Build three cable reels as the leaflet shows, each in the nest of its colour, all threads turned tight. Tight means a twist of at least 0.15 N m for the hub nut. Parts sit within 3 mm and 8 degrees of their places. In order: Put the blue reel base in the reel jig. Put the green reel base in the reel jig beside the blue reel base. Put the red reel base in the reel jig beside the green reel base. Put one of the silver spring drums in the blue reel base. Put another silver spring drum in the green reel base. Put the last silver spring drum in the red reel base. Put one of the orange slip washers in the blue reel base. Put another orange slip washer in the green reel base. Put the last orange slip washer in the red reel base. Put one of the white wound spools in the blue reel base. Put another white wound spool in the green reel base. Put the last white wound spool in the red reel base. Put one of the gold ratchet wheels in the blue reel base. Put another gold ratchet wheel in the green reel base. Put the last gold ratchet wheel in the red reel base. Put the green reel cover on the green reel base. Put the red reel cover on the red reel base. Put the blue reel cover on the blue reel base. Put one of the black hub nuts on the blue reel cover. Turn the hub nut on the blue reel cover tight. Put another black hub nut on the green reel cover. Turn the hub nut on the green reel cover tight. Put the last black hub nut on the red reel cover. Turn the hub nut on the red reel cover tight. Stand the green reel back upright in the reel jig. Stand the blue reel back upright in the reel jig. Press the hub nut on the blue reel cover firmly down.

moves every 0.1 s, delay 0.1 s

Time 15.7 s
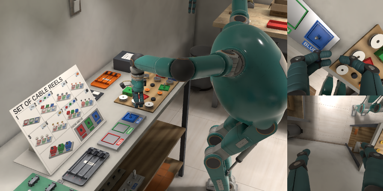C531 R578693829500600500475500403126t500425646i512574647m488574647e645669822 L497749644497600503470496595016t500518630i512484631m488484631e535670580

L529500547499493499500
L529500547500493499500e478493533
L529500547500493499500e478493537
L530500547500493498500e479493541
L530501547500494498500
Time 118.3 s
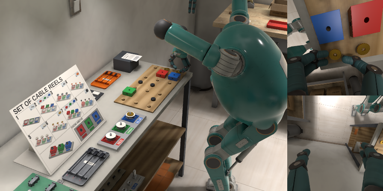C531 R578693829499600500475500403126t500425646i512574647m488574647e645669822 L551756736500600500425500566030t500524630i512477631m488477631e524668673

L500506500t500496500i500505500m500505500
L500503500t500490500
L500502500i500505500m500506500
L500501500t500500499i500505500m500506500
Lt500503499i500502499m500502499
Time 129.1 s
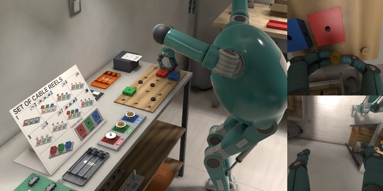C531 R578693829499600500475500403126t500425646i512574647m488574647e645669822 L534759744500600500425500566021t500521630i512484631m488483631e523675675

Lm500501499
Lt500496499i500502500m500502500
L500499500
L499491499m500503499
L497482495i500503499
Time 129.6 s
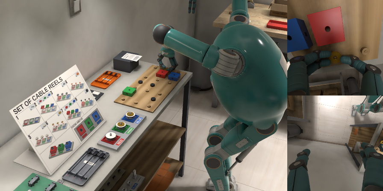C531 R578693829500600500475500403126t500425646i512574647m488574647e645669822 L534756744500600500425500566019t500520629i512483631m488484631e523674675

L492477482t500496498i500504498m500504498
L486478468t500495498i500505498e489480466
L481484457e487481456
L479493452500500500500m500503499
L478499451
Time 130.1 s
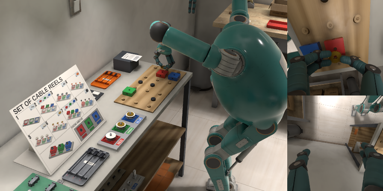C531 R578693829500600500475500403126t500425646i512574647m488574647e645669822 L525748723500600500425500566019t500520630i512484631m488484630e518666656

L478499451
L478500450t500494497
L478501450
L479500451m500504499e501498454
L478500451i500505498e505496454
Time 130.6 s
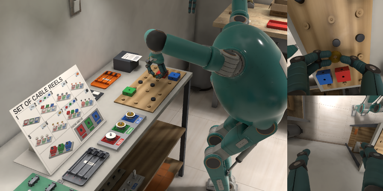C531 R578693829499600500475500403126t500425646i512574647m488574647e645669822 L515748699500600500425500566019t500520630i512484631m488484630e515665629

L478500451
L478500451
L478500451
L478500450
L478499451e516502461
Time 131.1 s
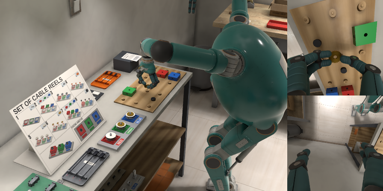C531 R578693829499600500475500403126t500425646i512574647m488574647e645669822 L502748669501600501425500566018t500520630i512484631m488485631e521666604

L479500451e518502463
L478500451e518505466
L478501450e518505470
L478499451
L478500451499500501500
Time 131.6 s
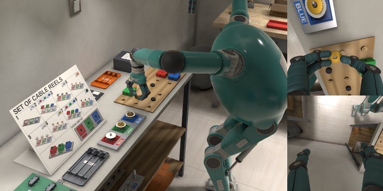C531 R578693829499600500475500403126t500425646i512574647m488574647e645669822 L492748645501600501425500566018t500520630i512484631m488485631e531668586

L478500450
L479500451
L479500451
L478499451
L478499451e508502492
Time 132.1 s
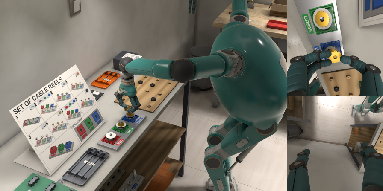C531 R578693829499600500475500403126t500425646i512574647m488574647e645669822 L479748616500600500425500566018t500520630i512484631m488485631e539671576

L478500451e506500495
L478500451
L479500451
L480501454
L482502459
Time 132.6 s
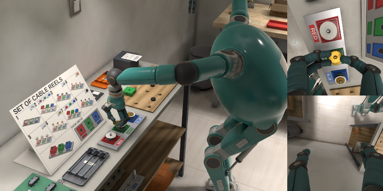C531 R578693829499600500475500403126t500425646i512574647m488574647e645669822 L469748592500600500425500566018t500520630i512484631m488485631e540673574

L487503470
L492504481
L496503491
hold
hold
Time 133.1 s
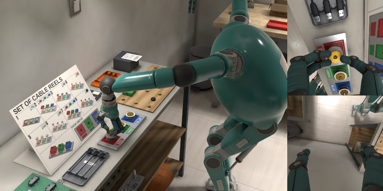C531 R578693829499600500475500403126t500425646i512574647m488574647e645669822 L465750582500600500425500566018t500520630i512484631m488485631e538675576

hold
L501502501
L501505502
L501507501
L500507501
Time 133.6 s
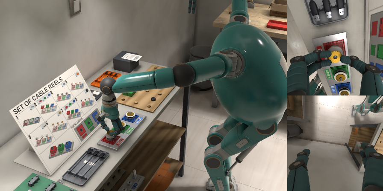C531 R578693829500600500475500403126t500425646i512574647m488574647e645669822 L466751583500600500425500566018t500520630i512484631m488485631e538676575

L500507500
L500507500t500495497i500504498m500502499
L500505500t500498499i500501500m500501500
Lt500501500i500499500m500499500
Lt500503500i500498500m500498500
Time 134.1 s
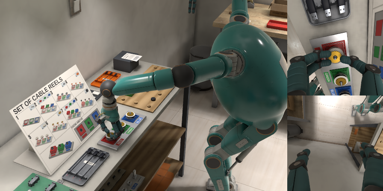C531 R578693829499600500475500403126t500425646i512574647m488574647e645669822 L465754583499600500425500566019t500520630i512483631m488484631e537676576

Lt500504500i500496500m500496500
Lt500505500i500495500m500495500
Li500494500m500494500
Lt500502500i500495500
Lt500500501i500498500m500498500
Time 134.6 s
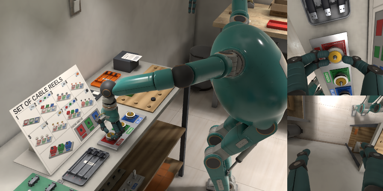C531 R578693829500600500475500403126t500425646i512574647m488574647e645669822 L465754583500600500425500566031t500525629i512477631m488478631e537676576

Lt500499500
Li500501500
hold
Lt500499500
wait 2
L501494506
L503488514500499500500
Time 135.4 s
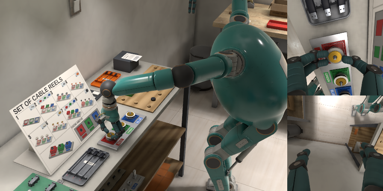C531 R578693829500600500475500403126t500425646i512574647m488574647e645669822 L466753584500600500425500566029t500523629i512477631m488478631e537676576

L505488529500497500500
L508493542500496500500e497491505
L509497551500496500500
L509498553500496500500t500505500i500496500m500496500
L510500554500496499500t500511502i500487504m500487504
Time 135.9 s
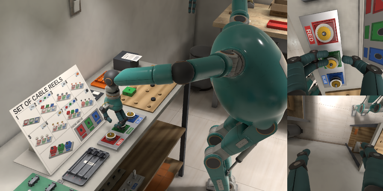C531 R578693829500600500475500403126t500425646i512574647m488574647e645669822 L469750606499600499420500561030t500524629i512477631m488477631e536672578

L510500554501496499500t500514508i500486508m500486508
L510500554501496500500t500510507i500488507m500488507
L509500554500496500500m500494504e485493521
L509500554500495500500i500498501
L509500554501495500500
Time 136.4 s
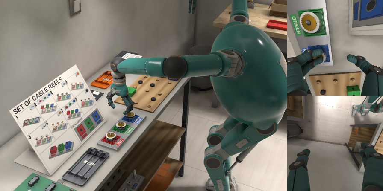C531 R578693829499600500475500403126t500425646i512574647m488574647e645669822 L474750632500600499416500555058t500538637i512462638m488462638e528670588

L510501554501496500500
L510500554500496500500
L510500554500496500500t500501500e484496534
L510500553501496500500e485495537
L509501550501496500500
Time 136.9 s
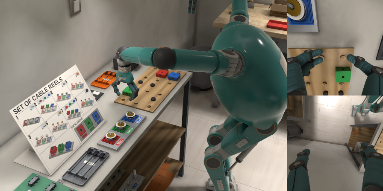C531 R578693829500600500475500403126t500425646i512574647m488574647e645669822 L479750662500600499412500548059t500538637i512462638m488462639e519668606

L508501545500496500500
L506504534500497499500
L504504522
L502503510
hold
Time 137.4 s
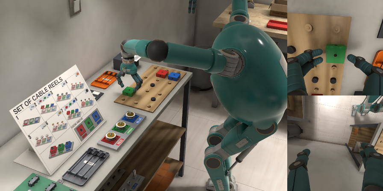C531 R578693829500600500475500403126t500425646i512574647m488574647e645669822 L482751680500600499410501543059t500539637i512462638m488462639e515669618

hold
hold
hold
L500503499500499500500
L500507499
L500511499
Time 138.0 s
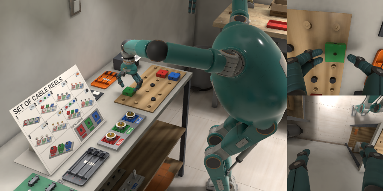C531 R578693829499600500475500403126t500425646i512574647m488574647e645669822 L482752680500600500410500543059t500539637i512462638m488462639e515670618

L500512500
L500510500
L500507499t500498498i500504494m500504494
L500504499t500495493i500505493m500505493
L500502500i500505493m500505493
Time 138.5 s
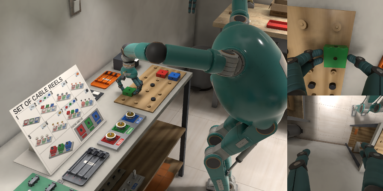C531 R578693829499600500475500403126t500425646i512574647m488574647e645669822 L482757680500600500410500543052t500535633i512466633m488466633e514672618

Li500505497m500505497
Lt500500504i500501501m500501501
Lt500498505i500502501m500502501
Lt500494503i500504500m500504500
Lt500493500
